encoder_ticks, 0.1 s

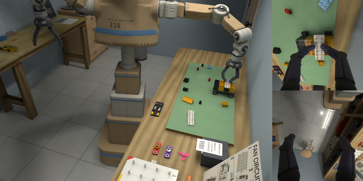R joints -37 147 45 85 -84 42 37, 404 -369 404, 0 0 -100, 0 100 0, 126, tips 0 -74 146, 0 74 147. L joints 94 90 -118 64 -71 15 -39, 188 674 115, -2 -9 -100, 25 96 -9, 14, tips 0 16 146, 0 -15 146. Torso joints 587. Base. Camera 1495 220 892, -82 -9 -57, -11 99 0
1623,3717,2554,3021,1097,2526,2471,126,0,-74,146,0,74,147,3119,3074,704,2779,1244,2214,1605,14,0,16,146,0,-15,146,587,0,0,2048

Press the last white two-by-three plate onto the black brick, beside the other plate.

1623,3717,2554,3020,1097,2526,2471,126,0,-74,146,0,74,147,3118,3073,703,2779,1244,2215,1605,15,0,17,146,0,-15,146,587,0,0,2048
